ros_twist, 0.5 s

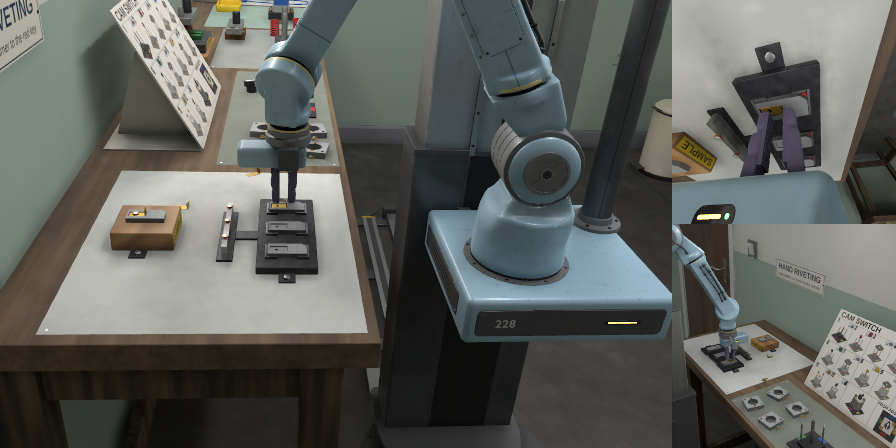R -11 -368 40, 0 1 -100, 1 100 1, 13. Camera 950 -388 510, -87 9 -48, 8 100 5

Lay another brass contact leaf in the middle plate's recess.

twist: {linear: {x: -0.122, y: -0.036, z: 0.024}, angular: {x: 0.00, y: 0.00, z: 0.36}}
gripper: {position: 0.013}
